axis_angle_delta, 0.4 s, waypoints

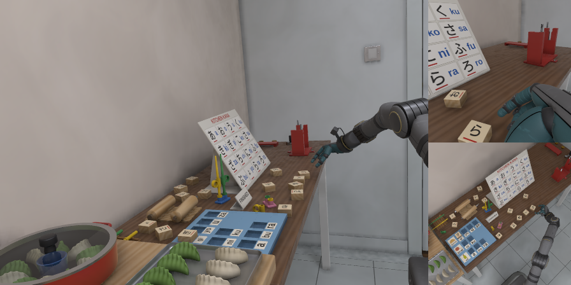R 429 -513 63, 69 24 -68, 33 -94 0, 39, tips 12 4 105, 12 74 106, 5 36 62. Base. Camera 285 793 404, 38 -91 -18, -92 -37 -10

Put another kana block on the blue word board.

position: 1.6 -0.1 -1.1; gripper: 3.7; thumb: 0.0 0.2 0.0; index: 0.0 0.0 0.0; middle: 0.0 0.0 0.0
base: 0.0 0.0 0.0
